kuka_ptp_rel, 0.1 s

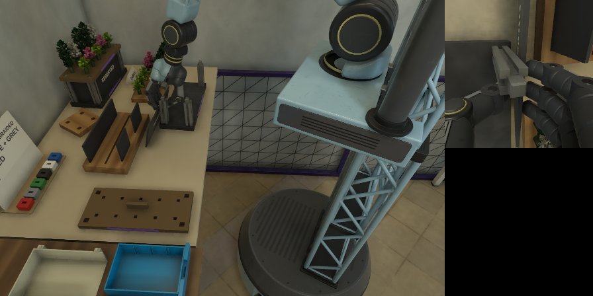R joints -1 41 9 127 10 -7 -24, 634 112 888, 30 12 -95, 88 34 33, 9, tips 0 -18 176, 30 15 178, 0 14 179, -30 14 178. Torso joints 603. Base. Camera 10 777 1521, 35 -62 -70, -87 -49 0

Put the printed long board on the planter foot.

GRIP(0.0)
SET_thumb({thumb_x 0.0, thumb_y 1.3, thumb_z -0.2})
SET_index({index_x 0.0, index_y -1.3, index_z -0.2})
SET_middle({middle_x 0.0, middle_y -1.2, middle_z -1.0})
SET_ring({ring_x 0.0, ring_y -1.5, ring_z -1.1})
